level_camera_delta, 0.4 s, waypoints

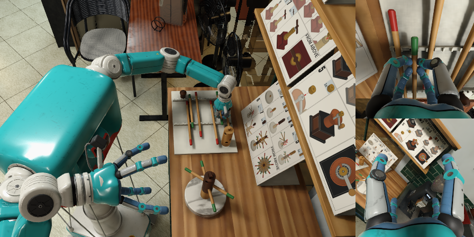R -37 565 282, 92 24 31, 30 8 -95, 126, tips 0 -73 123, 72 0 123, 0 72 123, -72 0 123. L 243 1160 920, 1 100 0, -67 1 -74, 14, tips 0 13 122, 14 0 122, 0 -14 122, -13 0 122. Base. Camera 2054, 2 79 61, 100 -2 0

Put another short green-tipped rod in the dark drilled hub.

R500500500 L409445378487543471486t500486492i479500487m500520488r520500487 B500500500
